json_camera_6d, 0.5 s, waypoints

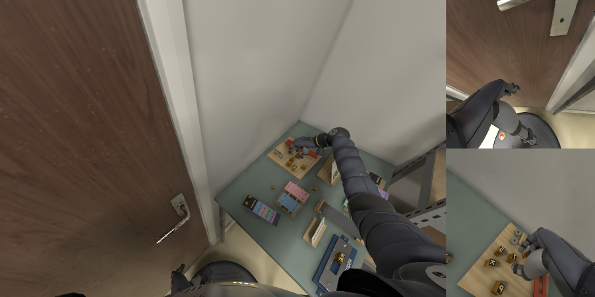R 376 34 813, 0 66 75, -72 -52 46, 15, tips 15 26 125, 15 68 125, 6 44 74, -10 40 66, -22 39 60. L -95 441 545, 29 37 88, 93 13 -35, 96, tips 15 12 123, 21 -106 124, 4 -106 125, -13 -107 122, -28 -104 102. Base. Camera 695, 0 -66 -75
{"right": {"position": [0.376, 0.034, 0.813], "rotation": [-0.695, 0.540, -0.475, -0.719, -0.520, 0.461], "gripper": 0.015, "thumb": [0.015, 0.026, 0.125], "index": [0.015, 0.068, 0.125], "middle": [0.006, 0.044, 0.074], "ring": [-0.010, 0.040, 0.066], "little": [-0.022, 0.039, 0.060]}, "left": {"position": [-0.095, 0.441, 0.545], "rotation": [0.248, -0.920, 0.302, 0.926, 0.133, -0.355], "gripper": 0.096, "thumb": [0.015, 0.012, 0.123], "index": [0.021, -0.106, 0.124], "middle": [0.004, -0.106, 0.125], "ring": [-0.013, -0.107, 0.122], "little": [-0.028, -0.104, 0.102]}, "base": [0.000, 0.000, 0.000]}

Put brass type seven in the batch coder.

{"right": {"position": [0.371, 0.049, 0.834], "rotation": [-0.695, 0.540, -0.475, -0.719, -0.520, 0.461], "gripper": 0.015, "thumb": [0.015, 0.026, 0.125], "index": [0.015, 0.068, 0.125], "middle": [0.006, 0.044, 0.074], "ring": [-0.010, 0.040, 0.066], "little": [-0.021, 0.039, 0.060]}, "left": {"position": [-0.095, 0.441, 0.545], "rotation": [0.248, -0.920, 0.302, 0.926, 0.133, -0.355], "gripper": 0.096, "thumb": [0.015, 0.012, 0.123], "index": [0.021, -0.106, 0.124], "middle": [0.004, -0.106, 0.125], "ring": [-0.013, -0.107, 0.122], "little": [-0.028, -0.104, 0.102]}, "base": [0.000, 0.000, 0.000]}
